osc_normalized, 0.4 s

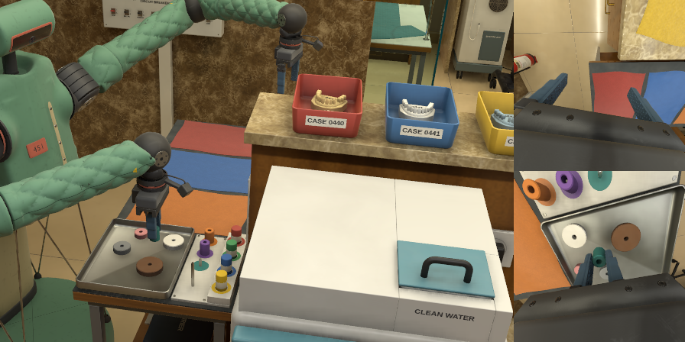R 651 -249 73, 0 0 -100, 24 -97 0, 22. L 699 502 184, 0 0 -100, 0 -100 0, 110. Base. Camera 1359 -1414 998, -32 81 -49, 92 39 4

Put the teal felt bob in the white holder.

[0.467, -0.002, 0.016, 0.000, 0.000, 0.000, 0.63, 0.003, 0.001, -0.003, 0.000, 0.000, 0.000, -1.00, 0.000, 0.000, 0.000]
